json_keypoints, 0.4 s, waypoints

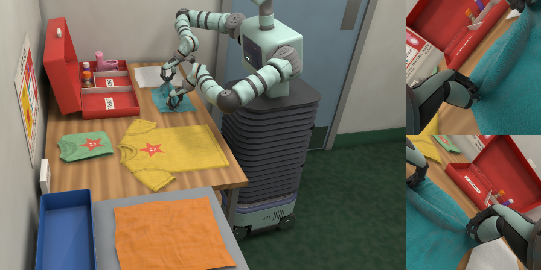R 463 -186 849, 0 0 -100, 100 -9 0, 0, tips 13 37 102, 19 46 105, 3 47 104. L 481 -16 794, 0 0 -100, -98 18 0, 1, tips 14 -36 102, 18 -49 104, 3 -52 105. Base. Camera 985 1469 1671, -34 -77 -55, -93 36 7
{"right": {"points": [462.2, -185.7, 968.5, 452.6, -185.1, 848.5, 472.6, -186.9, 848.5], "thumb": [12.8, 37.4, 101.9], "index": [18.9, 46.4, 104.6], "middle": [3.1, 46.9, 103.6]}, "left": {"points": [481.1, -15.7, 914.0, 470.3, -14.4, 794.0, 491.1, -18.1, 793.9], "thumb": [13.6, -36.4, 102.2], "index": [17.8, -48.8, 104.1], "middle": [3.3, -51.6, 104.5]}, "base": [0.0, 0.0, 0.000]}

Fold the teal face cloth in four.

{"right": {"points": [462.3, -185.9, 969.7, 452.7, -185.4, 849.7, 472.6, -187.2, 849.8], "thumb": [14.5, 50.2, 96.0], "index": [17.1, 34.9, 99.7], "middle": [3.3, 44.4, 102.6]}, "left": {"points": [480.8, -13.9, 935.1, 470.7, -12.7, 815.2, 490.4, -16.2, 815.1], "thumb": [13.7, -44.0, 99.4], "index": [17.6, -42.8, 102.2], "middle": [3.4, -50.1, 104.1]}}
